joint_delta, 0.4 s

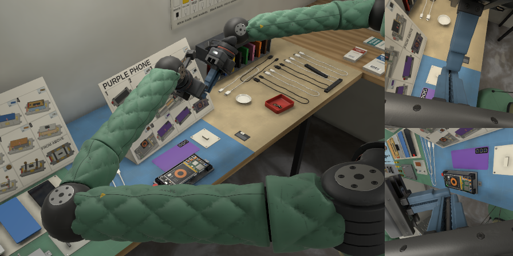R joints 87 41 -91 105 -62 53 42, 745 3 237, -11 70 -71, 12 -69 -71, 10. L joints 75 45 -77 112 94 -54 -20, 743 27 224, 11 -68 -73, -99 -16 0, 3. Torso joints 735. Base. Camera -92 758 994, 59 -49 -64, -64 -77 0

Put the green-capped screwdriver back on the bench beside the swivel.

R500500500500500501500512 L500500500500499501501497 B500500500
